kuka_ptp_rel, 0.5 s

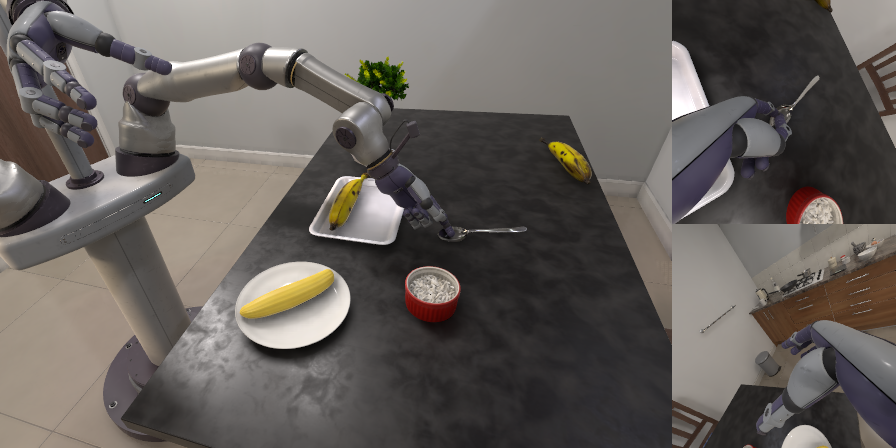R joints -32 22 87 96 -53 -23, 612 -92 411, 81 37 -46, 39 -92 -5, 106, tips 16 -12 136, 28 115 137, 5 116 138, -18 116 134. L joints 10 67 41 149 -33 -56, 818 287 53, 75 -42 -52, 1 -77 64, 0, tips 36 -86 104, 29 -123 133, 6 -27 83, -11 -25 77. Camera 1052 -283 523, -52 61 -59, 79 61 -6

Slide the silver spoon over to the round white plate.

L: PTP_REL {A1 -2.45, A2 -0.18, A3 0.68, A4 2.55, A5 -3.43, A6 -2.01}
L: SET_index({index_x 0.1, index_y 2.5, index_z 1.6})
